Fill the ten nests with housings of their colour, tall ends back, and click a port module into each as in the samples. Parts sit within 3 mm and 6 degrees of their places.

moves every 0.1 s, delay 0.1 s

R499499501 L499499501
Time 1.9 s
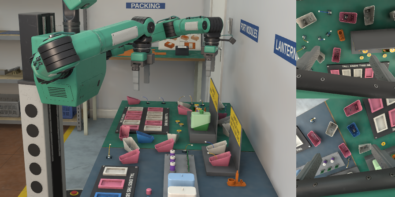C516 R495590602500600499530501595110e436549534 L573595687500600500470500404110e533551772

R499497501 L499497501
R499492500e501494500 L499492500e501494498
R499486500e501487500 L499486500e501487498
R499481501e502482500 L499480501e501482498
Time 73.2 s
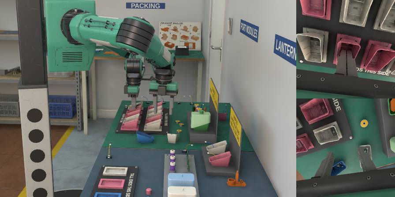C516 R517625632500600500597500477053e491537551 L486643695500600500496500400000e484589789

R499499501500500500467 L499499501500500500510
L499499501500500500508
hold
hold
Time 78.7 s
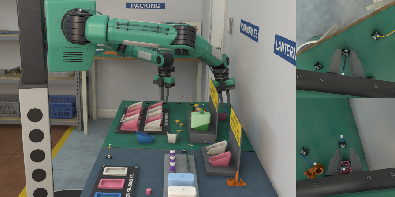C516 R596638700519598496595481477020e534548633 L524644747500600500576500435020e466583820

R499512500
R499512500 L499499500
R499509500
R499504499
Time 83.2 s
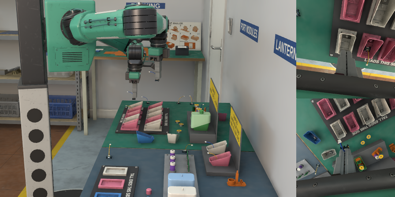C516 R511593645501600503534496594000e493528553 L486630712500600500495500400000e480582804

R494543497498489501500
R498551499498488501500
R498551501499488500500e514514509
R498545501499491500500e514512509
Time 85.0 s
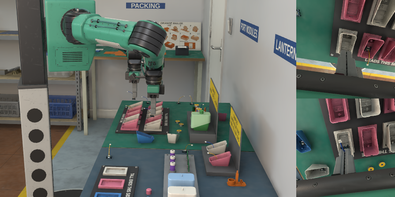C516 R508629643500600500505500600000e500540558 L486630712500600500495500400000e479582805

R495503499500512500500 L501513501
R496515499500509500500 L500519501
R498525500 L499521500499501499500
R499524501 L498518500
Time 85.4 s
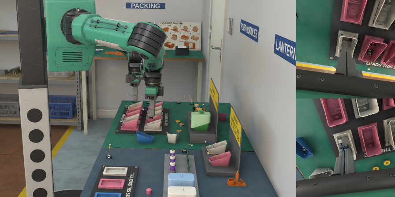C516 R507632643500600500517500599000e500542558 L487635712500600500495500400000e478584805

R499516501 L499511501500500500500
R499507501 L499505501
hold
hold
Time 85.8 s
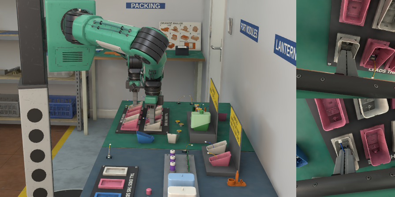C516 R507640643500600500517500598000e502545560 L487641712500600500494500400000e476587805

hold
R499500501 L499500501
R499501501500499500500 L499502501
R498502500 L498503500
R498502500 L498504500
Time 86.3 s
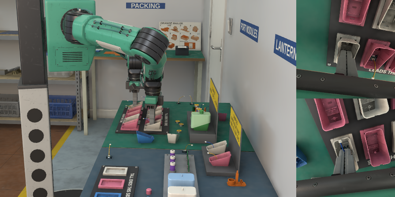C516 R507641643500600500517500599000e502546560 L487641712500600500494500400000e476587805

R499501501 L499505501e500499500
L499507501e500500501
Re503497502 L499510501
L499513501
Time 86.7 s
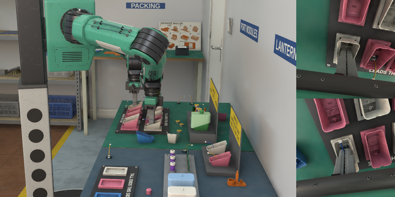C516 R506642643500600500517500599000e502546560 L487642712500600500494500400000e476587805

hold
hold
R500499500 L500507501
L500501501
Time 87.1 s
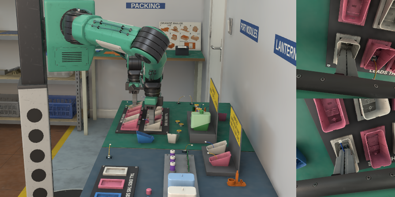C516 R506642643500600500517500599000e503545561 L487643712500600500494500400000e476587805

L500499501
L499497501
hold
L499498500
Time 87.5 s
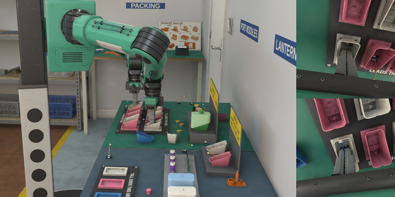C516 R507642643500600500517500599000e502545560 L487642712499600500494500400000e476587805

hold
hold
R499500501500500500510
R499500501500500500508
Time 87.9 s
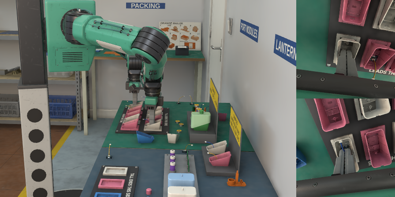C516 R507641643500600500517500599001e502545560 L487642712500600500494500400000e476587805

hold
R499499500
hold
R499500501500496499500 L499501501
R499501501500493499500 L499502501
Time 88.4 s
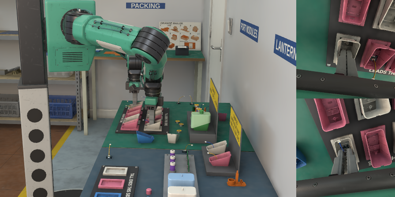C516 R507642643500600500516500599007e502545560 L487642712500600500494500400000e476587805

R499501500500492500500
R499501500500493500500
hold
hold
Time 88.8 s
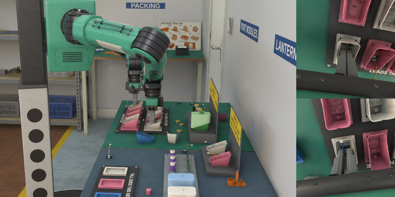C516 R507642643500600500505500600007e503545561 L487643712500600500494500400000e476587805

hold
R499499501500500500493 L499500500500500500510
L499500500500500500508
hold
hold
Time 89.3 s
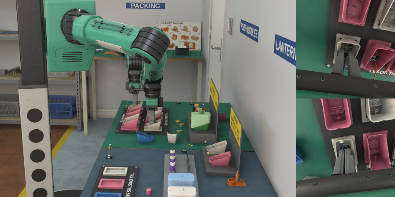C516 R507642643500600500505500600001e503545561 L487643712500600500494500400008e476587805

L499499501
hold
R499501501
R499505501499502500500
R499508500500503500500
R499511500
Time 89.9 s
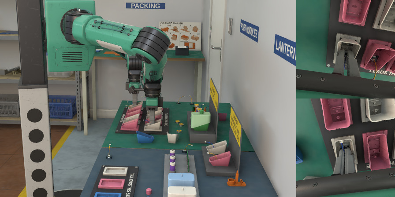C516 R507642643500600500505500600000e503545561 L487642712500600500494500400007e476587805

R499512500
hold
R499508500
R500502500
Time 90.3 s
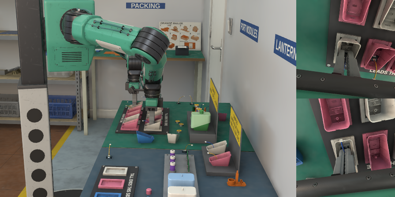C516 R506643643500600500507500600001e503546561 L486643712500600500494500400007e476587805

R500498500
R499496500
hold
R499497501
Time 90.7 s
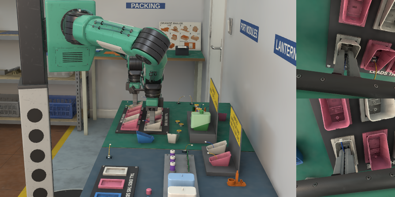C516 R507643643500600501507500600000e503546560 L487643712499600500494500400007e476588805

R499498501
hold
hold
R499501500499499500500
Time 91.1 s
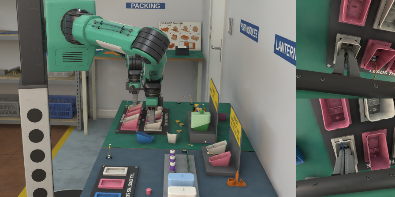C516 R507642643500600501508499600000e502545560 L487643712500600500494500400007e476587805

R499503500499498500500
hold
hold
R499500500
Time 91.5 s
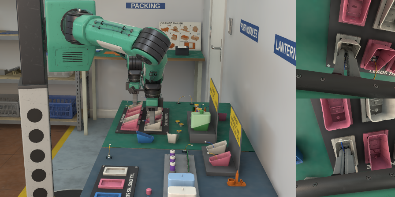C516 R507643643500600500506500600000e503546561 L487643712500600500494500400007e476587805

hold
R499500500500500500510
R499500501500500500508
hold
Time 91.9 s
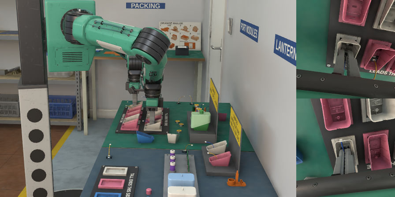C516 R507643643500600500506500600006e503546561 L487643712500600500494500400007e476587805

R499499501500500500497
R499497500 L499498500
R499490500500500500507 L499491500
R499479501 L499481501
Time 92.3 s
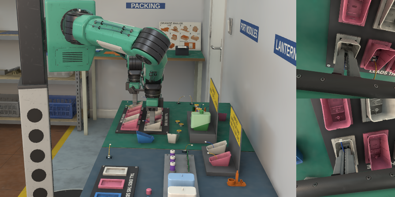C516 R507643643500600500506500600001e503546561 L487642712500600500494500400007e476587805

R500470503500501499500e497487497 L500473503500499499500
R501467505500502500500e499485499 L502469506
R506470514500504500500e509487508 L507472516500497500500
R512477526500506500500 L513479527500496500500
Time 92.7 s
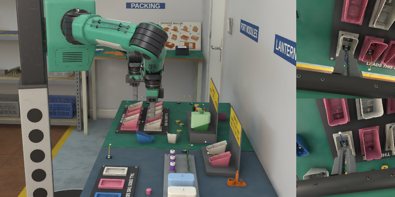C516 R507633643500600500507500600006e501541559 L487633713500600500495500400007e478583806

R519484539500509500500 L519487538500494500500
R525489547500512500500 L523494545500493500500
R531493548500514500500 L523500546500492500500
R535496546500515500500e531499546 L521505543500493500500e477488528
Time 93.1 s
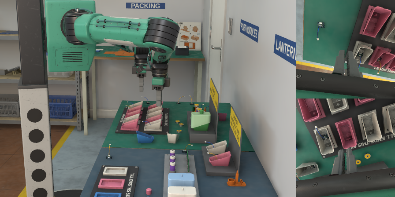C516 R516624659500600500521500598006e514538572 L496625729500600500504500400007e472576819

R539499543500516500500e527499546 L517510535500494500500
R543500540500516500500 L512514525500496500500
R545501538501517499500 L506515514500498499500
R546501536501517499500 L503513506500498499500
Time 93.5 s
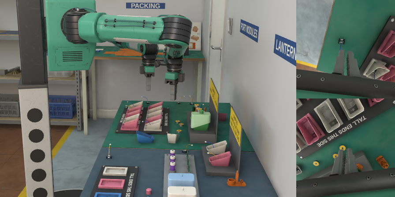C516 R534623678499600499544501590006e525538592 L504630744499600500513500401007e463573828

R548502535500516499500 L500507502
R548503534500515499500
R547505533500514499500e510509544
R544507530501512499500e508509543 L499499499
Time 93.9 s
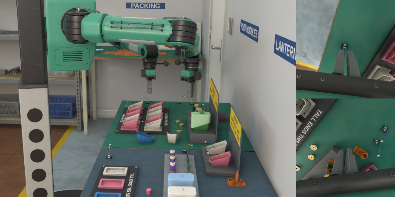C516 R555625695499600500565501576006e532541610 L505634746500600500515500401007e461574829

R537511525501509499500
R528515518500507499500
R517515509500505499500
R507514503
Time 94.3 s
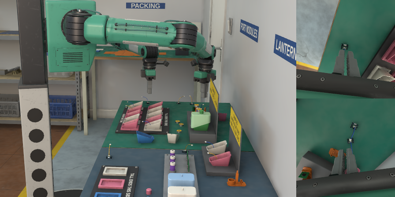C516 R571629707499600500576501565006e534546627 L505634746500600500515500401007e461575829

R502509499
hold
hold
hold
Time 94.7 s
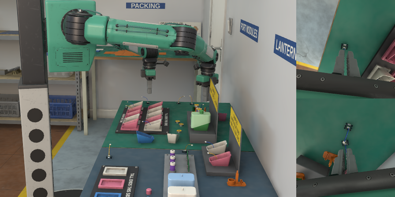C516 R574633708500600500577500564006e534548629 L505634746500600500515500401007e461575829

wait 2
L500499499
R499499498 L500499498
hold
L499499499
hold
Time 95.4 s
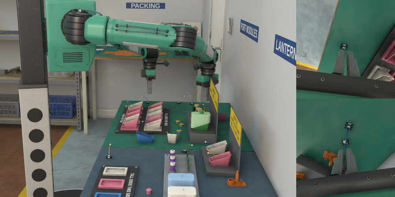C516 R574633707500600500577500564006e534548629 L505634746500600500515500401007e462575829

hold
R500507499500500500514 L498506501500500500513
R500516498 L496514502
R500522498 L497521502
R500522499 L498523501
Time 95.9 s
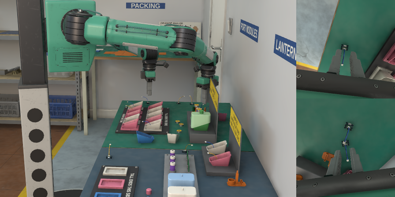C516 R574636707500600500577500564020e534550629 L504636746500600500515500401019e460576829

R499517500 L499518500501500500500
R498511500 L499510499e501502497
R499504499 L499504499e501499498
R499500499
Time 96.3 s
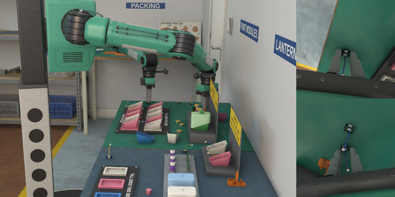C516 R574645707500600500577500564020e533555631 L504644747500600500515500401020e459579828

hold
hold
R499499499500500500480 L500499499500500500480
hold
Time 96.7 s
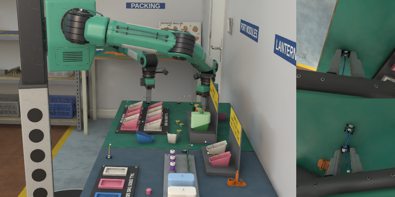C516 R574646707500600500577500564018e533555631 L504645747500600500515500401020e459579828

hold
R499499500
R499497500 L499498500
R499489500 L499489500
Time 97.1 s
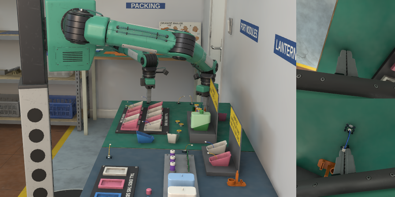C516 R574645707500600500577500564001e533555631 L504645747500600500515500401000e459579828

R499478499 L499478499
R499467499 L499467499
R499459499500498500500 L499461497
R496456498500487500500 L497465488500499500500
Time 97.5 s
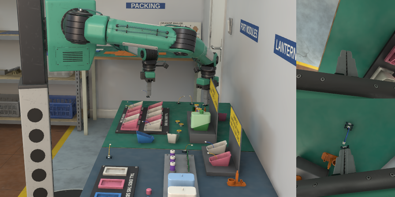C516 R574637707500600500577500564001e534550629 L504636747500600500515500401000e460576829

R494454498500475500500 L494473477500498500500e519493488
R491453497500466500500 L491481463500497500500e527499477
R489453496500460500500 L488488451500496500500
R488454496500458500500 L487494445500496500500
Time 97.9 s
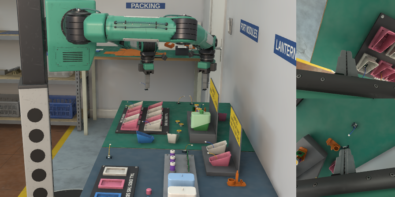C516 R571614706500600500544500590001e534540624 L501623734500600500518500402000e468573824

R487455496500459500500 L487498444500496500500
R488459497500466500500e498478495 L488500451500497500500
R489465497500474500500e498482496 L490500460500498500500
R491473499500482500500 L492499472
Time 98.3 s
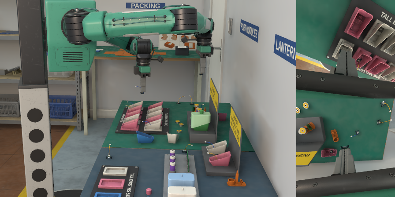C516 R566595704500600500489500599001e533530619 L496623711500600500524500403000e481579804

R494483499499490500500 L495499482499499500500
R497491500499496500500 L497499492
hold
L499499500
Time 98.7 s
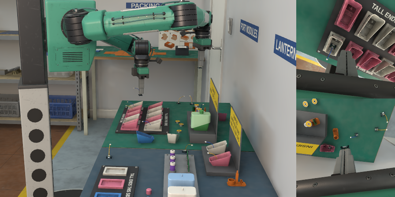C516 R564589704500600500475500597001e532526618 L494623704500600500525500403000e485581796

hold
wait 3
R498499501 L499500501
hold
hold
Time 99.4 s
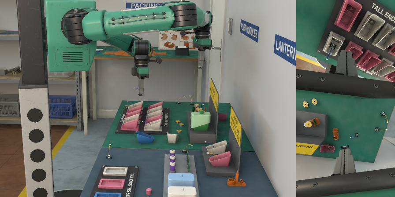C516 R564589704500600500475500597001e532526618 L494623704500600500525500403000e485581796

hold
R499499500 B499500496
B496500483
B492501466
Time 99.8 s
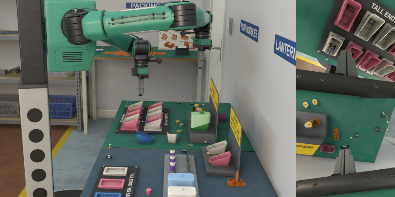C516 R564589703500600500476500597001e532526617 L494623704500600499524500403000e485581796

B489502452
B487502442
L498499500 B486502438
B486503440
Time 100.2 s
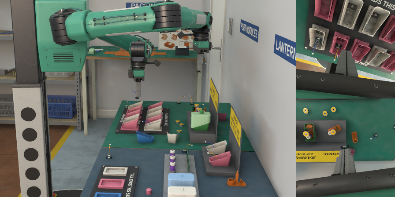C516 R559589677500600500492500600001e516526600 L490623689500600500508500400000e495581783

B488502447
B492501460
B495501477
hold
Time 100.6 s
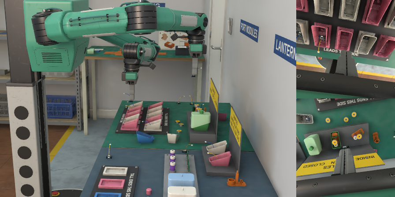C516 R550589654500600500506500600001e495526583 L484623676500600500494500400000e503581767

hold
hold
hold
hold
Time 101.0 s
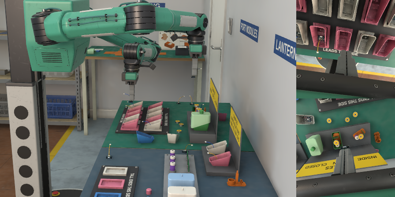C516 R551589654500600500507500600001e493526582 L484623676500600500493500400000e504581766

L498500489
R499499501 L498502478
L498507470
L498512468500499500500
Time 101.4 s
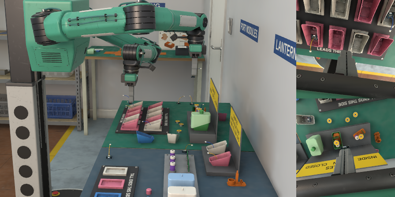C516 R550589654500600500507500600001e493526582 L484624669500600500493500400000e504582761

L498515478
L498514490
L499508498
hold
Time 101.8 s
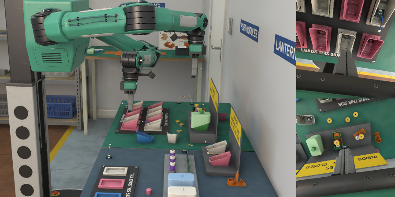C516 R550589654500600500507500600001e493526582 L483630661499600500494500400000e503585751

hold
hold
L498505501
L498512502500499499500
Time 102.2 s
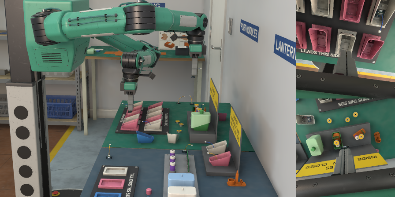C516 R550589654500600500507500600001e493526582 L483630661500600500494500400000e503585751

L498517502
L499519501500500500500
L500516501
L499511501e499501501
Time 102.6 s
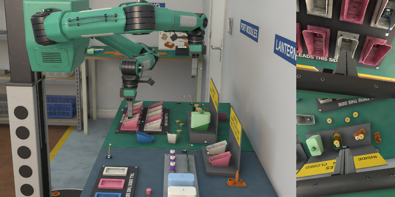C516 R550589654500600500507500600001e493526582 L483638661500600500495500400000e501589752

L499505500
hold
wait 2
L499500501
L499502501
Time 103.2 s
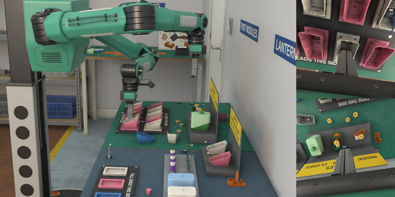C516 R550589654500600500507500600001e493526582 L483640661500600500495500400000e501589752

L499503501
L499504501
L499505501
L499507500
